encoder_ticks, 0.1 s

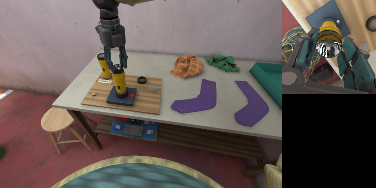R joints 131 12 77 104 -51 -79 43, 550 173 220, 0 0 -100, 65 -76 0, 46. Torso joints 435. Camera 130 11 485, 69 10 -72, 14 -99 0
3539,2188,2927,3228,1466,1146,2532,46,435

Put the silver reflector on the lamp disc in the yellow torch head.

3529,2189,2926,3236,1455,1153,2539,42,436
